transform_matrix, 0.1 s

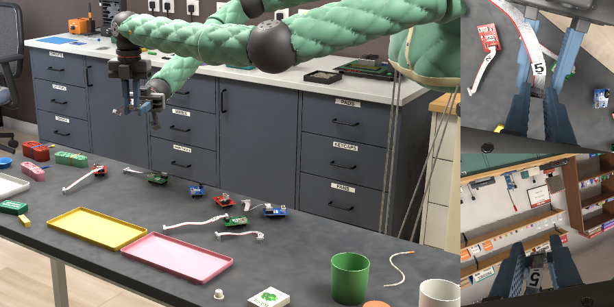R 915 -115 1000, 36 93 0, -93 36 1, 29. L 920 -107 1027, 0 1 -100, -93 37 1, 16. Camera 942 1724 1521, -15 -93 -34, -99 16 0
right matrix: -0.004 -0.931 0.364 0.915 0.006 0.364 0.931 -0.115 -1.000 0.006 0.004 1.000; gripper: 0.029
left matrix: -0.365 -0.931 -0.004 0.920 -0.931 0.365 0.006 -0.107 -0.005 0.006 -1.000 1.027; gripper: 0.016

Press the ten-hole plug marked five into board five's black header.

right matrix: -0.003 -0.931 0.364 0.916 0.004 0.364 0.931 -0.115 -1.000 0.005 0.003 1.000; gripper: 0.000
left matrix: -0.366 -0.931 -0.004 0.920 -0.931 0.366 0.006 -0.107 -0.004 0.005 -1.000 1.026; gripper: 0.000
